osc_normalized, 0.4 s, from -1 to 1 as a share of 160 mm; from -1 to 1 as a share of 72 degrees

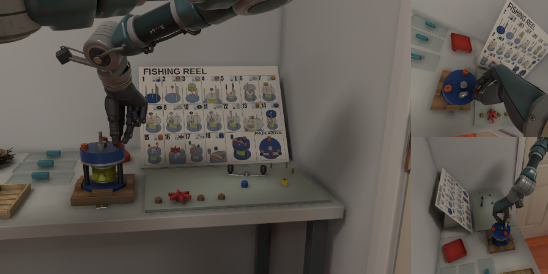R 489 -250 136, -5 9 -99, 93 -35 -8, 9, tips 15 33 126, 22 57 126, 4 56 125, -10 40 66, -21 39 59. Base. Camera -369 -321 361, 96 -14 -26, -14 -99 1

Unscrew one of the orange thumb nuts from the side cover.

[-0.005, 0.003, 0.003, 0.014, -0.038, 0.376, 1.00, 0.000, 0.047, -0.026, -0.011, -0.014, -0.009, -0.007, -0.008, 0.002, 0.000, 0.000, 0.000, 0.000, 0.000, 0.000, 0.000, 0.000, 0.000]
